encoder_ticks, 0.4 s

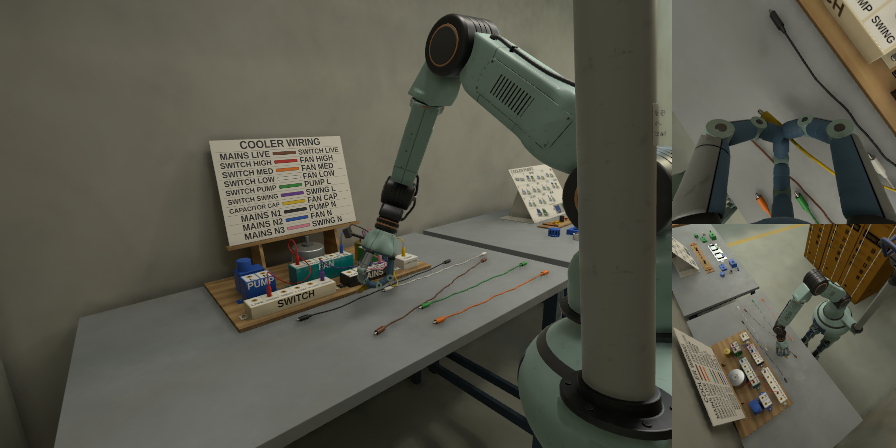R joints 4 37 110 47 35 23, 472 69 877, 6 41 -91, 38 -85 -35, 1, tips 0 -9 129, 8 1 133, -9 1 133. Torso joints 299. Base. Camera -175 567 1227, 82 -53 -22, -55 -83 -6
2093,2464,3298,2584,2441,2313,1,0,-9,129,8,1,133,-9,1,133,299,0,0,2048

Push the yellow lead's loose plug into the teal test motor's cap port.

2105,2388,3335,2603,2380,2124,4,0,0,123,-13,-8,115,12,-7,116,299,0,0,2048
